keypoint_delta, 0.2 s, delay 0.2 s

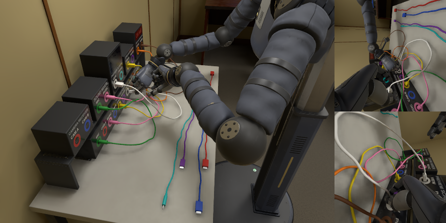R -143 621 950, -60 78 16, -22 3 -97, 0, tips 19 42 124, 17 53 125, 6 45 64, -10 43 57, -22 42 52. L -56 492 761, -74 65 14, -19 1 -98, 18, tips 15 -24 124, 16 -70 126, 6 -44 74, -10 -40 66, -21 -39 59. Base. Camera 673, 0 61 79, 100 0 0

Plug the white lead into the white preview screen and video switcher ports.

R491508488505493528505499529t497506498i501493497m500500499r501500499l500500499 L498501500500500501500500501t500500500i500500500m500500500r500500500l500500500 B500500500
